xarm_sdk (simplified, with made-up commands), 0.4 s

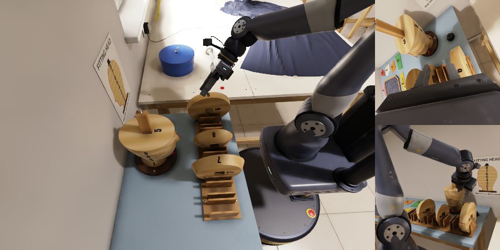R 423 -133 188, 58 28 -77, -6 -92 -38, 41. Base. Camera 489 367 627, 0 -62 -79, -100 4 -3
arm.set_servo_cartesian([423.2, -132.9, 187.7, -153.5, -31.0, -18.2])
arm.set_gripper_position(316)
base.move(0.0, 0.0, 0.0)

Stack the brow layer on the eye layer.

arm.set_servo_cartesian([365.3, -151.6, 172.6, -172.2, -34.3, -6.1])
